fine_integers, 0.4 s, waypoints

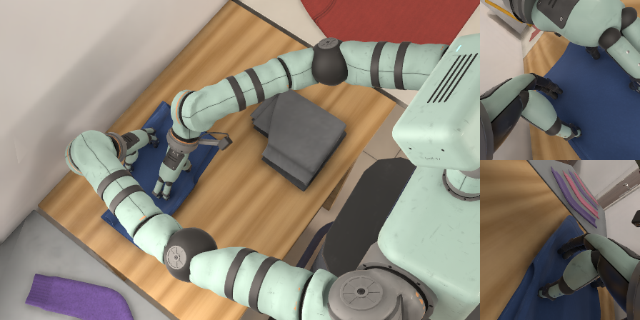R 528 138 15, 0 0 -100, 7 100 0, 65, tips 12 0 105, 18 78 105, 3 77 105. L 626 129 18, 0 0 -100, 7 100 0, 63, tips 12 -1 104, 18 -77 105, 3 -77 105. Base. Camera 187 426 1177, 20 -32 -92, -84 -54 1
52785,13841,1506,1163,31367,-31,6452,1242,42,10468,1797,7758,10546,324,7750,10494,62639,12872,1816,1136,31388,2,6328,1224,-146,10436,1815,-7729,10547,330,-7739,10533,0,0,0

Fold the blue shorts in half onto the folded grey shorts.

52740,13790,1013,1163,31370,-17,6450,1256,50,10472,1791,7695,10544,332,7738,10518,62706,12916,1507,1128,31394,16,6319,1231,-180,10433,1810,-7679,10542,333,-7691,10535,5,-18,0
